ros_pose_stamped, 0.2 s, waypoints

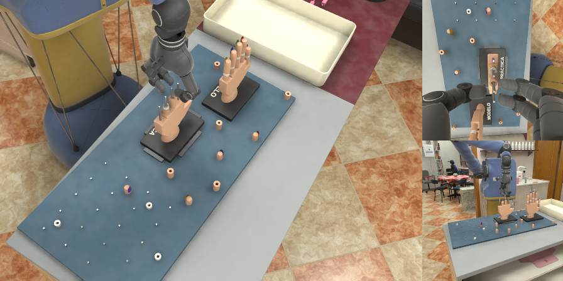R 668 -29 221, -1 -1 -100, -98 -22 1, 19, tips 0 -21 158, 15 20 160, -15 20 160. Camera 1225 -416 1101, -37 36 -85, 63 78 6
pose: {position: {x: 0.6683, y: -0.0291, z: 0.2215}, orientation: {x: 0.780, y: -0.625, z: -0.003, w: 0.006}}
gripper: {position: 0.0189}
thumb: {thumb_x: 0.0000, thumb_y: -0.0213, thumb_z: 0.1584}
index: {index_x: 0.0152, index_y: 0.0204, index_z: 0.1599}
middle: {middle_x: -0.0152, middle_y: 0.0198, middle_z: 0.1600}

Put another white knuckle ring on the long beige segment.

pose: {position: {x: 0.6776, y: -0.0384, z: 0.2431}, orientation: {x: 0.783, y: -0.622, z: -0.004, w: 0.007}}
gripper: {position: 0.0187}
thumb: {thumb_x: 0.0000, thumb_y: -0.0213, thumb_z: 0.1585}
index: {index_x: 0.0152, index_y: 0.0203, index_z: 0.1600}
middle: {middle_x: -0.0152, middle_y: 0.0195, middle_z: 0.1600}
